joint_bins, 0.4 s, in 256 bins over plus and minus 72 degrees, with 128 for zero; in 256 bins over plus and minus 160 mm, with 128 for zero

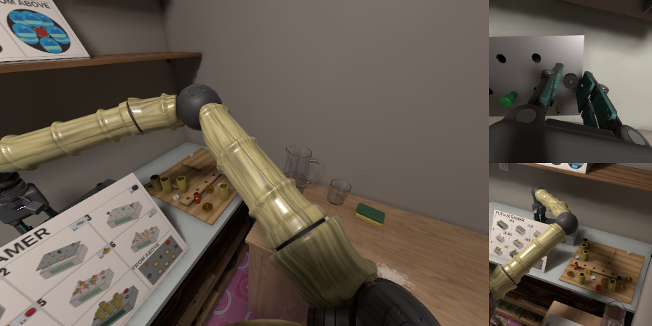R joints 111 6 74 86 -67 -79 -122, 711 210 118, -1 0 -100, -30 95 0, 35. Torso joints 532. Base. Camera 121 -54 569, 66 -50 -56, -60 -80 0

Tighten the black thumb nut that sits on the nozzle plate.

124 129 133 128 123 125 66 80 127 128 128 128
